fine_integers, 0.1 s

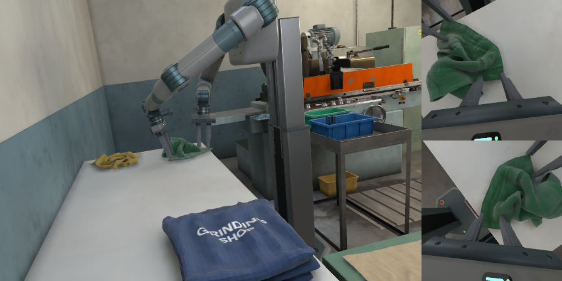R 293 -177 853, 15 16 -98, 72 -70 0, 46. L 482 -119 853, -23 7 -97, 30 96 0, 51. Base. Camera 612 1535 1287, -20 -95 -23, -97 23 -11
29339,-17696,85277,-27976,-11852,-3002,4583,48173,-11909,85291,-4340,-28660,-544,5080,0,0,0

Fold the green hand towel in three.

29359,-17658,84593,-27978,-11850,-2999,4583,48205,-11883,84584,-4341,-28661,-545,5080,0,2,3
